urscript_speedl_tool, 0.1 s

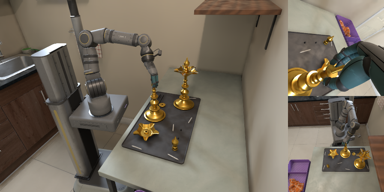R 23 450 811, -1 100 1, 22 1 -98, 26, tips 12 20 105, 19 60 106, 5 58 105. Base. Camera 660, -3 54 84, 100 6 0

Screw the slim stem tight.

speedl(in_tool([-0.002, 0.003, -0.001, 0.03, 0.01, -2.21]), a=5)
rq_move(174)
set_thumb([0.000, 0.000, 0.000])
set_index([0.000, 0.000, 0.000])
set_middle([0.000, 0.000, 0.000])
set_base([0.000, 0.000, 0.00])
